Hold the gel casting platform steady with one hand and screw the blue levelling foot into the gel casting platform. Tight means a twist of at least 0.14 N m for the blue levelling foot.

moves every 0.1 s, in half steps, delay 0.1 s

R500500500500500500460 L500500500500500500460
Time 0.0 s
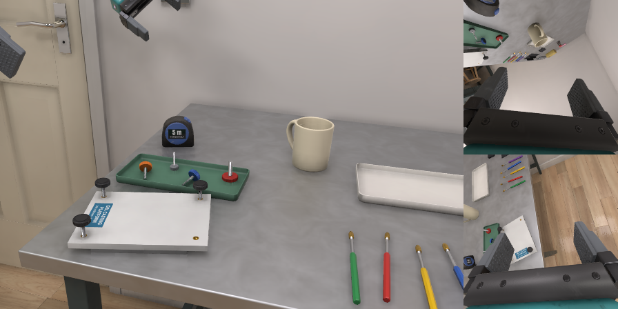C524 R441528348577562488471518406094 L462532497578555470562441553094

R520500501499494498460 L504506488501506502460
R551502503497486493460 L510514470501514508460
R582506506496478489460 L517524450501522513465
R599510510496472489465 L521530434501528514500
R607518515494466491500 L523538424502532516500
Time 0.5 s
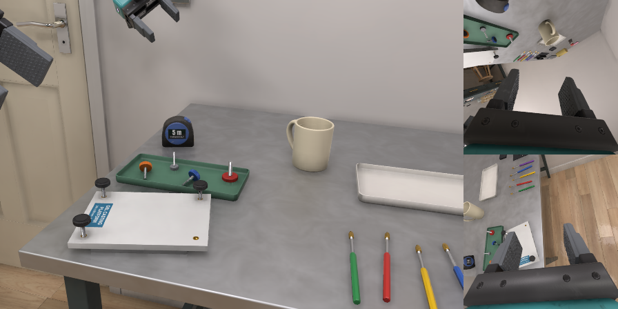C524 R453529349582558497484517403061 L464536489570560461571446544058

R604526517493464494500 L524540419502532516500
R595532518495464498500 L523540424502530516500
R586538515494466500500 L522540425502528516500
R575540515493468505500 L521538429501526514500
R576552513491468510500 L523542424500530515500
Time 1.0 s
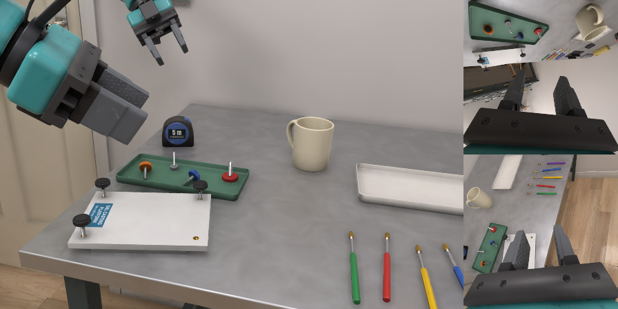C524 R477537353581556518513512402040 L470545471548569446587456522046

R574562513488468513500 L523546422500532517500
R568572509485468517500 L524548419502532516500
R560574504483470517500 L521550423502532516500
R553578498482474520500 L519550428500532517500
R547580494480478521500 L519550430500532517500
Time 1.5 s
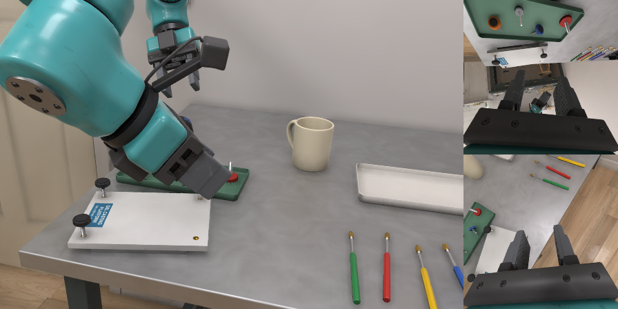C524 R497556355562571533543505410040 L477559448517576437596472492046

R537570490481484518500 L518550437502532516500
R526552490484488515500 L515550445502532516500
R512526493 L510550451501532519500
R504508499 L509550458501532519500
L506550467502532516500
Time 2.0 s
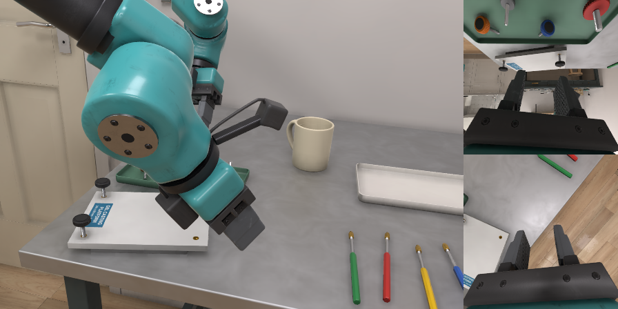C524 R504570353548582530553500415040 L481573432484576438592489462046

L504548477502530516500
L499538487501526514500
L500530494500520511500
L499516498500510504500
hold
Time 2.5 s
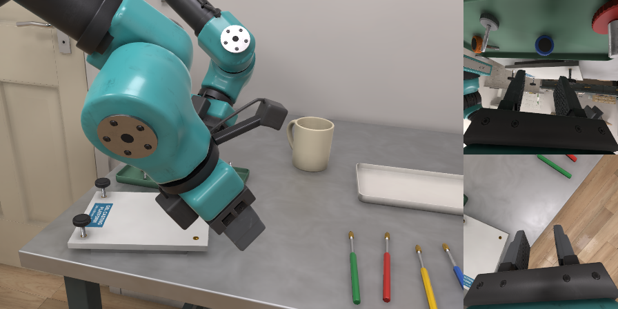C524 R504570353549582530553500415040 L482583428461573445581500442046

hold
L502508506503502497500
L503518512509504494500
L503532512510506494500
L502540510509506494500
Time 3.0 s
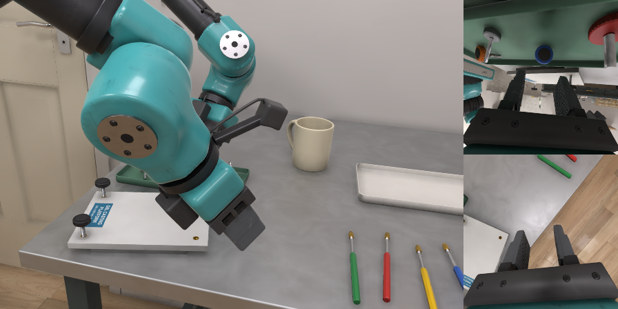C524 R504570353549582530553500415040 L482586430461577449580500440046

L500540506505504496500
L501534504
L501520502
L501508502
hold
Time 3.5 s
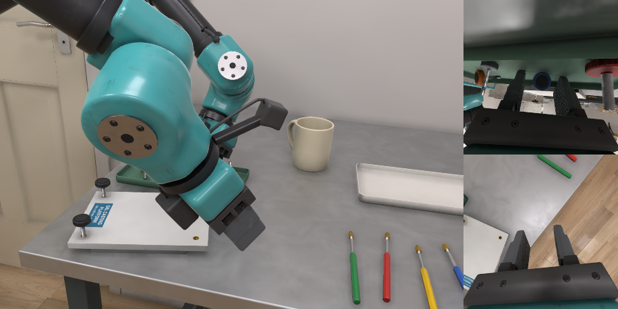C524 R504570353549582530553500415040 L482594431462579452578500438046

hold
L500500500500500500473
hold
hold
hold
hold
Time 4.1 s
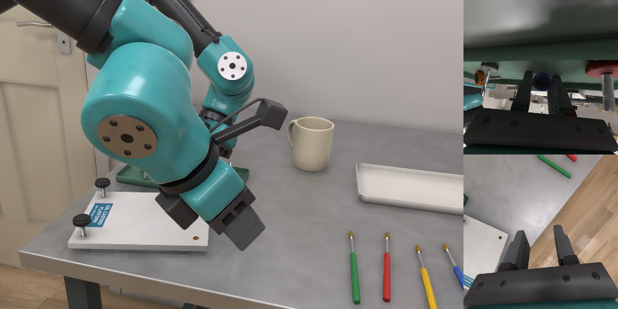C524 R504570353549582530553500415040 L482594431462579452578500438024

hold
L499496498
L500480496500502496494
L501464493503508490500
L503458490504516483500
L500462485504522477500
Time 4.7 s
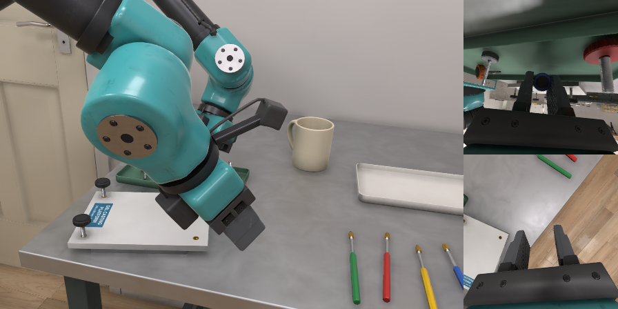C524 R504570353549582530553500415040 L482590430463581454577498436024

L501466480505524474500
L503470475505524474500
L504474473504524473500
L502476467504524473500
L503476464504524473500
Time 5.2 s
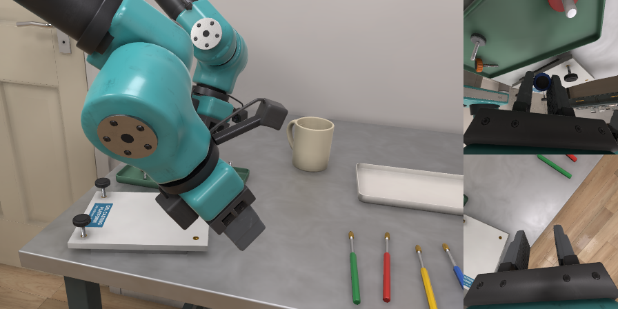C524 R504570353549582530553500415040 L483581425474590464559485420024

L504478462506526472500
L503482458507526474500
L502486456505524474500
L504486455504524473500
L504488455504524473500
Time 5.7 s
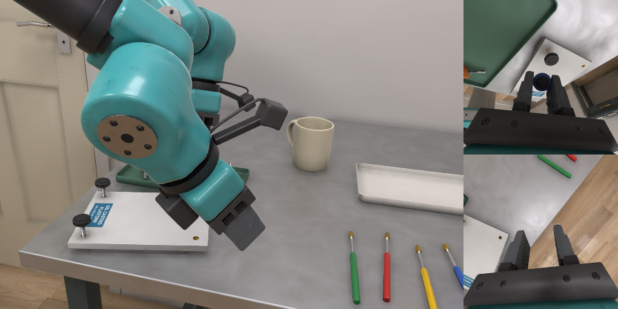C524 R504570353549582530553500415040 L484576414490596473533477408024

L502492452504524473500
L502496452504524473500
L505496453504524473500
L503498454504524473500
L503502454504524473500
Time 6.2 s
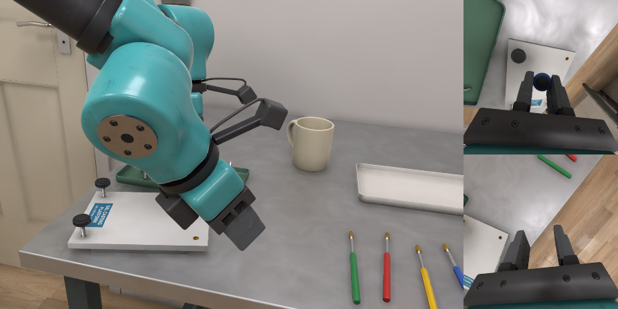C524 R504570353549582530553500415040 L485574402509597477505477403024

L503504454504524473500
L503506458505524474500
L503506460505524474500
L503510464504522477500
L501510471503520480500
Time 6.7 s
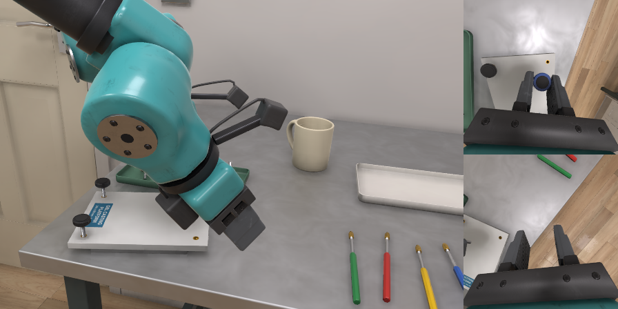C524 R504570353549582530553500415040 L486575390528593478478484404024

L501510476501518482500
L501510480500516485500
L500510485500514485500
L502510488501512487500
L502510488501512487500
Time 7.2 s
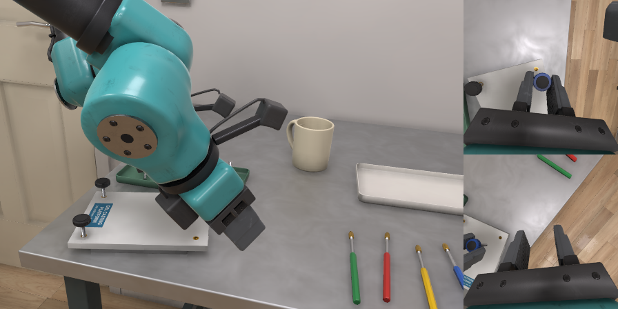C524 R504570353549582530553500415040 L487578383540588475461491408024

L502510488503512486500
L503512490503514486500
L503516490501514487500
L501524493500510489500
L501526493
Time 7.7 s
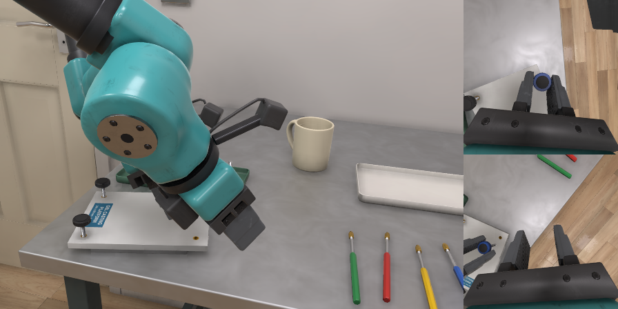C524 R504570353549582530553500415040 L487581380548583472449499414024

L500518496
hold
hold
hold
L505504507503500501500
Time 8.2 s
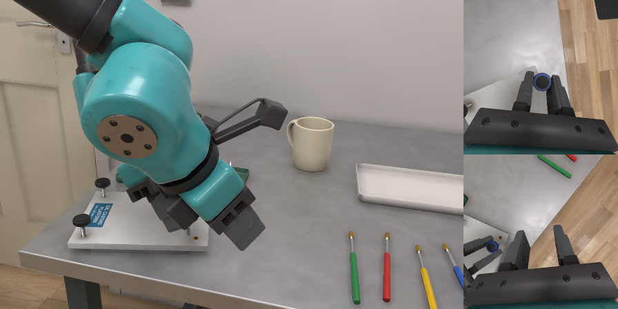C524 R504570353549582530553500415040 L487585379549582470448500415024

L508506514504500500500
L509508518506500500500
L509506516504500500500
L506504509503500501500
hold
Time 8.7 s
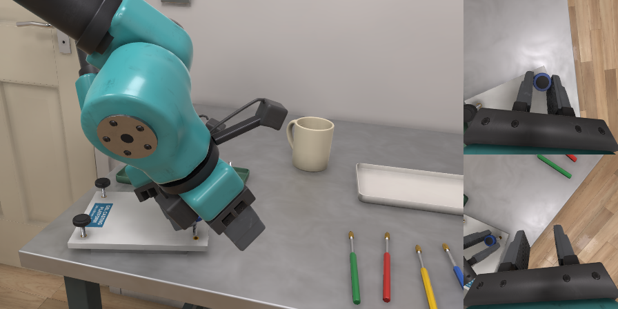C524 R504570353549582530553500415040 L489587383548583473448503415024

L500500500
hold
hold
L500504500
L498506501497500499500
L500508500
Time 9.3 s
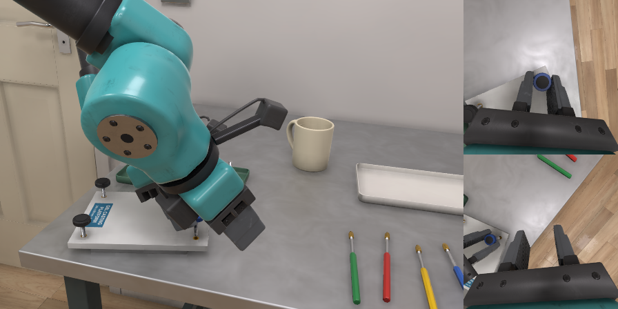C524 R504570353549582530553500415040 L489587383548583474448503415024

L500508500
L500508500
L501506502
L501506502
L500500500
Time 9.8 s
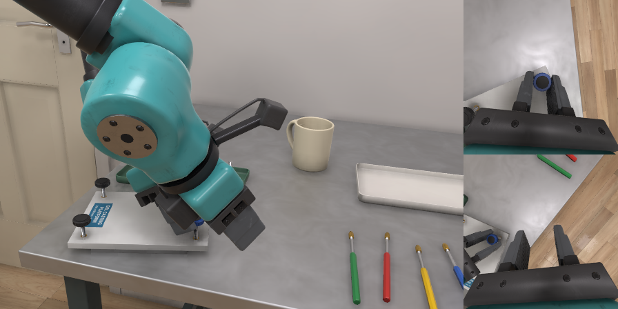C524 R504570353549582530553500415040 L489589383549583473448503415024

hold
hold
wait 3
L501500502500500500516
hold
L500500500
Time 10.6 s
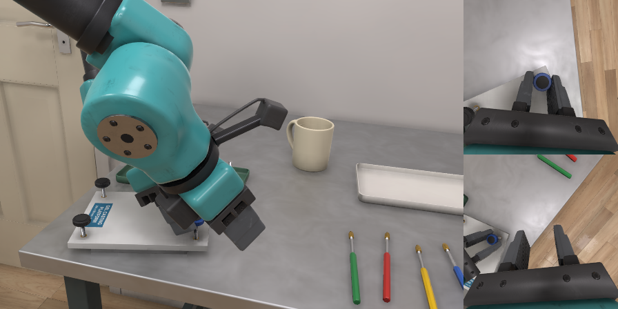C524 R504570353549582530553500415040 L489589383549583473448503415029

hold
L498488501500502500460
L493464505502502499500
L490448506507506497500
L489454504515514494500
